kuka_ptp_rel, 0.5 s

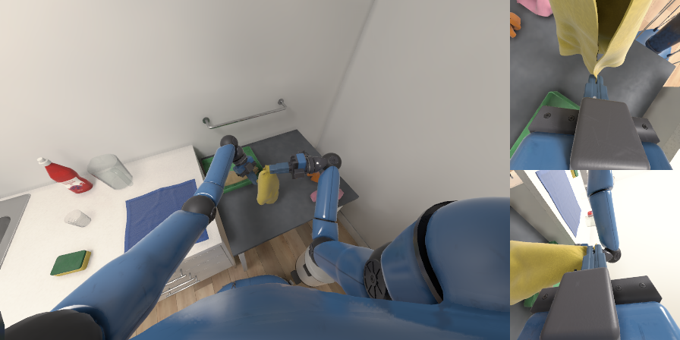R joints 22 13 103 90 -106 -152, 497 -153 1112, 12 98 -12, 7 11 99, 3. L joints -21 46 47 35 -105 -117, 558 -96 953, -39 -44 -81, -62 78 -12, 2. Torso joints 717. Base. Head -10 52. Camera 105 -14 1635, 60 -11 -79, -17 -98 0

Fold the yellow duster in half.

R: PTP_REL {A1 1.49, A2 -3.98, A3 3.22, A4 -2.09, A5 8.04, A6 11.57}
R: GRIP(4.0)
L: PTP_REL {A1 0.53, A2 -8.34, A3 19.21, A4 -4.53, A5 -0.77, A6 11.14}
L: GRIP(3.4)
